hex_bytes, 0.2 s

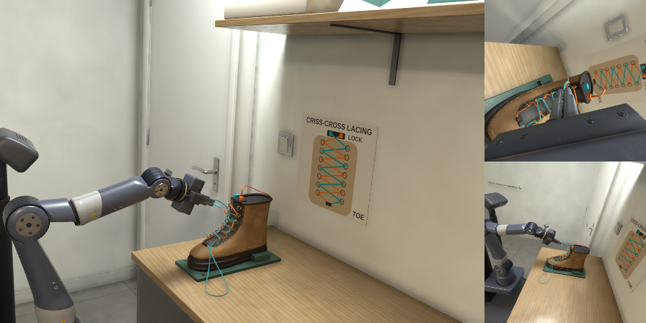R -76 435 1388, 65 41 64, 37 -91 20, 1. Base. Camera 642, 1 21 98, 100 -6 0

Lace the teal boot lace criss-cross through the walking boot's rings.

7A480A8697418AA731FFF800800800
